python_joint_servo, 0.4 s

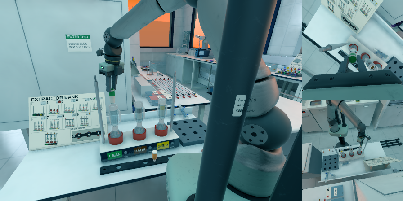R joints -45 25 10 90 -4 55 -5, 390 456 366, 8 15 -99, 87 -50 0, 26. Torso joints 567. Base. Camera -281 272 569, 93 0 -36, 0 -100 1
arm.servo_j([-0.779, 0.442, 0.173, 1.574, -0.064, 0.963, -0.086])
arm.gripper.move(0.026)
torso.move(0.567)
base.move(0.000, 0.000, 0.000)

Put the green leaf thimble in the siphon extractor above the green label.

arm.servo_j([-0.779, 0.459, 0.171, 1.594, -0.068, 0.925, -0.084])
arm.gripper.move(0.000)
